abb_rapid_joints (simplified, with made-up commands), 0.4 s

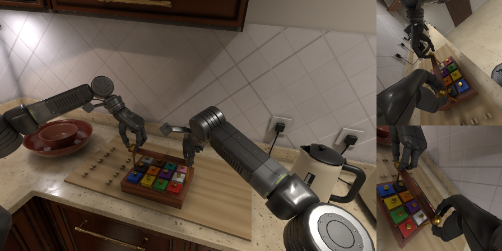R joints 111 38 -88 92 86 -71 33, 553 -118 168, 0 0 -100, 91 41 0, 28, tips 15 26 124, 24 68 125, 6 68 125, -10 40 66, -21 39 60. L joints 106 28 -84 63 123 -81 -48, 556 97 167, -1 0 -100, -6 100 0, 14, tips 20 -32 124, 24 -62 125, 4 -60 124, -10 -42 56, -22 -41 51. Torso joints 275. Base. Camera 46 -227 588, 85 20 -49, 28 -96 8
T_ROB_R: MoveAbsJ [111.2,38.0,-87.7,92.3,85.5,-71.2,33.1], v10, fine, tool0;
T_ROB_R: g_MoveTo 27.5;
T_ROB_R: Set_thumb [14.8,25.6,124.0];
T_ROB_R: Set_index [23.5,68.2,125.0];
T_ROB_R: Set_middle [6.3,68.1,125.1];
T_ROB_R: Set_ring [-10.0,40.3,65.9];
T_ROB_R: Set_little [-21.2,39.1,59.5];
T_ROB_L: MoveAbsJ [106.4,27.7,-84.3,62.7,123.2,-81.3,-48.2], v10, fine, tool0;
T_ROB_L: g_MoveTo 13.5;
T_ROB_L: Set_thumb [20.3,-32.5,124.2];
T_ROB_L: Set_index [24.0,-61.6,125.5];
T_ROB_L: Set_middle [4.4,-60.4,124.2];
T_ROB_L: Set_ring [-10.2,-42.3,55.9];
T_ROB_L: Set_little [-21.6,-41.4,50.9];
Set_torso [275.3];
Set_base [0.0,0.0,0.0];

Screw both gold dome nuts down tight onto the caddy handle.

T_ROB_R: MoveAbsJ [111.4,38.0,-87.8,92.5,85.3,-71.4,33.8], v10, fine, tool0;
T_ROB_R: g_MoveTo 17.7;
T_ROB_R: Set_thumb [14.9,30.8,124.0];
T_ROB_R: Set_index [23.6,62.5,125.1];
T_ROB_R: Set_middle [6.4,64.2,125.3];
T_ROB_R: Set_ring [-10.1,40.4,65.2];
T_ROB_R: Set_little [-20.9,39.0,59.6];
T_ROB_L: MoveAbsJ [107.3,29.5,-85.5,66.5,121.7,-77.6,-41.7], v40, fine, tool0;
T_ROB_L: g_MoveTo 15.9;
T_ROB_L: Set_thumb [20.3,-30.6,124.5];
T_ROB_L: Set_index [24.2,-63.2,125.7];
T_ROB_L: Set_middle [4.5,-62.3,124.5];
T_ROB_L: Set_ring [-10.2,-42.3,56.0];
T_ROB_L: Set_little [-21.7,-40.6,51.7];
Set_base [0.0,-0.1,0.0];
